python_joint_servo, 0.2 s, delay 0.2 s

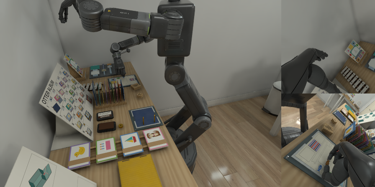R joints 38 42 -58 91 92 -76 -84, 353 -162 828, -1 2 -100, -45 89 2, 8, tips 18 30 107, 18 62 108, 6 44 68, -10 41 60, -22 40 55. L joints 99 11 -66 75 60 -95 55, 562 -6 1268, 1 -5 -100, -100 6 -1, 96, tips 15 12 123, 21 -106 124, 4 -106 125, -13 -107 122, -28 -104 102. Torso joints 384. Base. Camera 30 986 1419, 14 -83 -54, -99 -13 -5
right.servo_j([0.660, 0.738, -1.016, 1.582, 1.608, -1.328, -1.467])
right.gripper.move(0.008)
right.move_thumb(0.018, 0.030, 0.107)
right.move_index(0.018, 0.062, 0.108)
right.move_middle(0.006, 0.044, 0.068)
right.move_ring(-0.010, 0.041, 0.060)
right.move_little(-0.022, 0.040, 0.055)
left.servo_j([1.725, 0.187, -1.146, 1.312, 1.049, -1.654, 0.966])
left.gripper.move(0.096)
left.move_thumb(0.015, 0.012, 0.123)
left.move_index(0.021, -0.106, 0.124)
left.move_middle(0.004, -0.106, 0.125)
left.move_ring(-0.013, -0.107, 0.122)
left.move_little(-0.028, -0.104, 0.102)
torso.move(0.384)
base.move(0.000, 0.000, 0.000)

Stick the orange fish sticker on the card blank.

right.servo_j([0.623, 0.633, -1.078, 1.709, 1.468, -1.253, -1.254])
right.gripper.move(0.004)
right.move_thumb(0.017, 0.032, 0.106)
right.move_index(0.018, 0.058, 0.107)
right.move_ring(-0.010, 0.041, 0.059)
right.move_little(-0.021, 0.040, 0.054)
left.servo_j([1.725, 0.186, -1.147, 1.311, 1.048, -1.654, 0.966])
